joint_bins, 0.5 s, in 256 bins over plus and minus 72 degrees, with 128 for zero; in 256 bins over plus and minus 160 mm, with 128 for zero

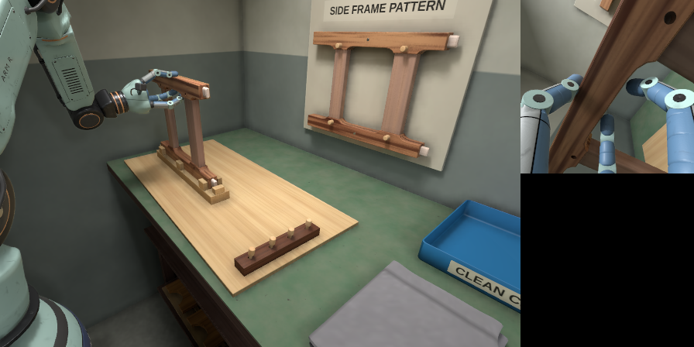R joints -54 34 108 -120 88 -30, 497 349 305, 98 -17 12, 12 1 -99, 53, tips 0 -38 152, 28 16 146, -28 16 146. Torso joints 222. Base. Camera 24 -461 467, 64 62 -45, 69 -72 -1

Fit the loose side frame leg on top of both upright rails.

127 126 129 130 126 126 162 128 102 127 142 136 128 115 136 128 128 128 128 128
